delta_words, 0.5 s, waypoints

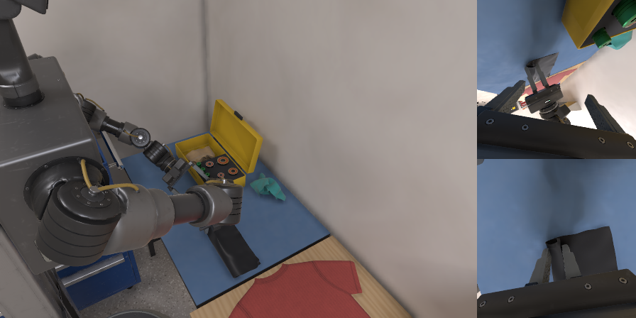R -79 1057 828, -12 97 23, 87 0 49, 22. L -137 952 934, 76 45 -47, 65 -61 46, 108. Base. Camera 1072, 2 65 76, 100 -3 0

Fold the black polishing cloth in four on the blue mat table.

R right 7 down 3 away 4 tipaway 0 close 13 L right 0
